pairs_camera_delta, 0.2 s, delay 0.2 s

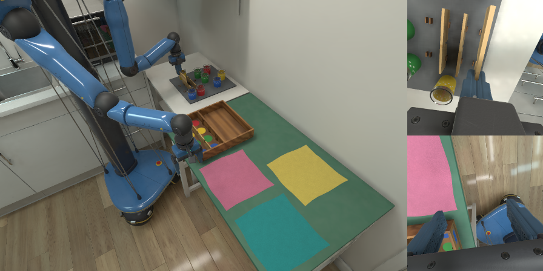R -61 119 952, 7 70 71, -86 40 -32, 94. L -161 -415 1524, 7 69 72, -86 41 -31, 4. Base. Camera 920, -7 -70 -71

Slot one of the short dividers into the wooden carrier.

R: position x=+0 y=+0 z=+0 | L: position x=+56 y=+34 z=-45 rotation rx=-1.4 ry=-9.7 rz=-10.1 grip=-4 | base forward=+0 left=+0 turn_left=+0.0
